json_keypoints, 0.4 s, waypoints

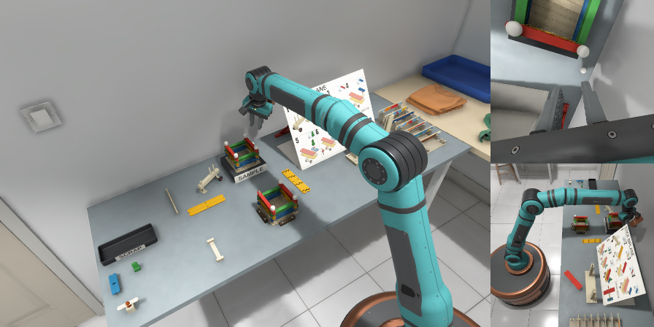R 886 -274 163, 20 -6 -98, 97 17 19, 26. Base. Camera 214 519 902, 51 -53 -67, -77 -63 -9
{"arm": {"points": [861.7, -266.6, 280.5, 863.9, -278.0, 158.9, 908.2, -270.2, 167.6]}, "base": [0.0, 0.0, 0.000]}

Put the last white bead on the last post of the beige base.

{"arm": {"points": [916.1, -294.9, 167.1, 916.5, -299.8, 45.0, 958.4, -315.8, 54.4]}, "base": [0.2, 0.1, 0.000]}
